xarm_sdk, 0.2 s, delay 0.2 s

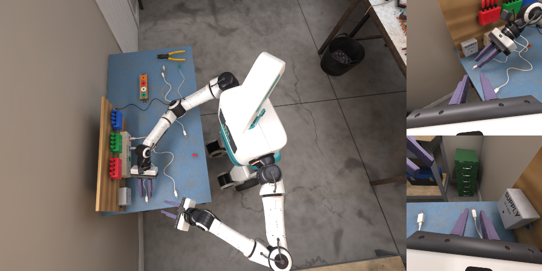R 628 113 799, 29 71 -64, 92 -38 0, 34. L 526 214 895, 63 -43 -64, -56 -83 0, 34. Base. Camera 348 300 1949, -10 -34 -94, -95 32 -2
right.set_servo_cartesian([628.5, 113.3, 799.1, -179.6, -50.0, 67.1])
right.set_gripper_position(226)
left.set_servo_cartesian([526.0, 213.9, 894.7, -179.9, -50.0, -34.3])
left.set_gripper_position(225)
base.move(0.0, 0.0, 0.0)

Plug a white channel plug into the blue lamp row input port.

right.set_servo_cartesian([632.6, 121.4, 778.6, -179.8, -50.0, 67.0])
left.set_servo_cartesian([526.1, 213.9, 894.9, -180.0, -50.0, -34.3])
